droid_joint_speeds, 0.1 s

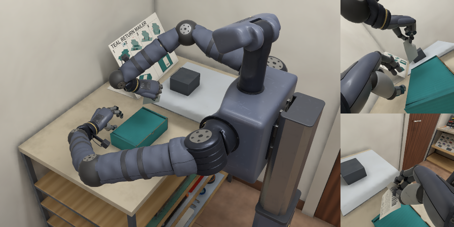R joints 105 0 -133 70 115 -110 -145, 523 -165 1016, 21 -52 -83, -86 -50 9, 0, tips 19 50 121, 23 65 124, 6 47 124, -10 43 56, -22 42 51. L joints 71 31 -97 66 -1 49 68, 583 12 955, 4 -70 -72, -4 71 -70, 31, tips 14 -24 125, 24 -70 125, 6 -70 125, -10 -40 66, -21 -39 60. Torso joints 739. Base. Camera -250 896 1980, 42 -65 -64, -84 -55 0

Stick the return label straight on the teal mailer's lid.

[-0.06, -0.05, 0.38, 0.73, -1.24, 0.20, -0.65, 1.00, 0.000, 0.000, 0.000, 0.000, 0.000, 0.000, 0.000, 0.000, 0.000, 0.000, 0.000, 0.000, 0.000, 0.000, 0.000, 0.01, 0.02, 0.00, 0.04, 0.00, -0.02, 0.01, 0.68, 0.000, 0.000, 0.000, 0.000, 0.000, 0.000, 0.000, 0.000, 0.000, 0.000, 0.000, 0.000, 0.000, 0.000, 0.000, -0.006, 0.000, 0.000, 0.00]
